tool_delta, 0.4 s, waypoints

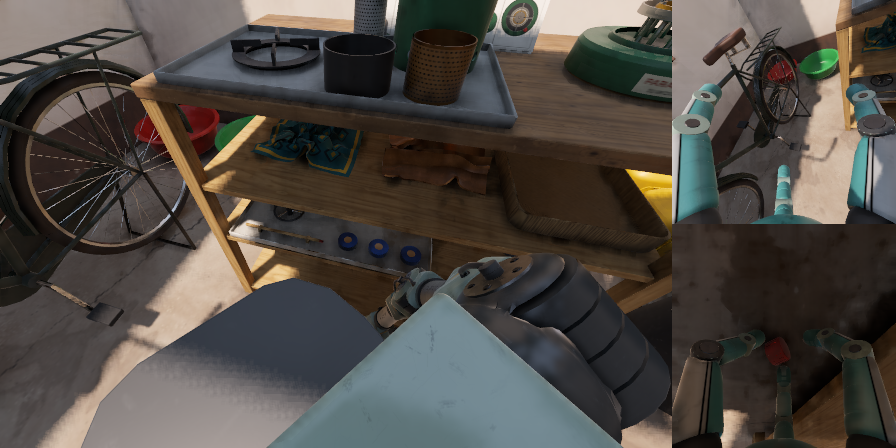R 154 1024 312, 17 98 11, 41 -17 90, 51, tips 0 -33 146, 29 17 147, -29 17 146. L -523 123 83, -23 35 91, 96 -5 26, 142, tips 0 82 147, 71 -41 147, -71 -41 147. Base. Head -38 49. Camera 1051, 0 75 66, 100 0 0

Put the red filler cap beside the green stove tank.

R500500505499500499490t500504500i495497500m504498500 L500500500500500500500 B500500500 E500500
